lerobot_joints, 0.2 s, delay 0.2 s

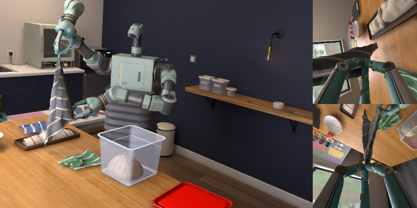R joints 123 21 -85 57 -136 123 109, 650 -201 1402, 49 -7 -87, 42 89 16, 0, tips 0 -9 145, 7 5 144, -3 1 142. L joints 72 16 -77 97 -149 50 -129, 587 -153 1084, 49 -74 -47, -65 5 -76, 0, tips 0 7 144, 8 -3 144, -7 -3 144. Torso joints 443. Base. Camera 1997 534 1579, -95 -18 -25, -21 97 9
{"right_j1.pos": 123.2, "right_j2.pos": 21.2, "right_j3.pos": -85.3, "right_j4.pos": 56.8, "right_j5.pos": -136.4, "right_j6.pos": 123.0, "right_j7.pos": 109.0, "right_grip.pos": 0, "right_thumb_x.pos": 0.0, "right_thumb_y.pos": -9.1, "right_thumb_z.pos": 145.1, "right_index_x.pos": 7.0, "right_index_y.pos": 5.1, "right_index_z.pos": 144.3, "right_middle_x.pos": -2.8, "right_middle_y.pos": 1.2, "right_middle_z.pos": 142.1, "left_j1.pos": 71.5, "left_j2.pos": 15.6, "left_j3.pos": -77.4, "left_j4.pos": 97.4, "left_j5.pos": -149.1, "left_j6.pos": 49.5, "left_j7.pos": -129.4, "left_grip.pos": 0, "left_thumb_x.pos": 0.0, "left_thumb_y.pos": 7.3, "left_thumb_z.pos": 143.7, "left_index_x.pos": 7.9, "left_index_y.pos": -3.4, "left_index_z.pos": 144.5, "left_middle_x.pos": -6.5, "left_middle_y.pos": -2.8, "left_middle_z.pos": 143.8, "t1.pos": 443.4, "forward.pos": 0.0, "left.pos": 0.0, "turn_left.pos": 0.0}

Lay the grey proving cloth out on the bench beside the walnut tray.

{"right_j1.pos": 123.3, "right_j2.pos": 21.0, "right_j3.pos": -85.6, "right_j4.pos": 56.7, "right_j5.pos": -136.3, "right_j6.pos": 123.1, "right_j7.pos": 108.6, "right_grip.pos": 0, "right_thumb_x.pos": 0.0, "right_thumb_y.pos": 2.1, "right_thumb_z.pos": 138.6, "right_index_x.pos": -7.9, "right_index_y.pos": -4.1, "right_index_z.pos": 134.2, "right_middle_x.pos": 7.1, "right_middle_y.pos": -4.1, "right_middle_z.pos": 135.6, "left_j1.pos": 72.8, "left_j2.pos": 16.3, "left_j3.pos": -77.7, "left_j4.pos": 99.8, "left_j5.pos": -149.2, "left_j6.pos": 52.7, "left_j7.pos": -128.2, "left_grip.pos": 0, "left_thumb_x.pos": 0.0, "left_thumb_y.pos": -0.3, "left_thumb_z.pos": 139.8, "left_index_x.pos": -4.2, "left_index_y.pos": 2.5, "left_index_z.pos": 136.6, "left_middle_x.pos": 4.6, "left_middle_y.pos": 2.4, "left_middle_z.pos": 137.3, "t1.pos": 443.4, "forward.pos": -0.1, "left.pos": -0.1, "turn_left.pos": 0.0}
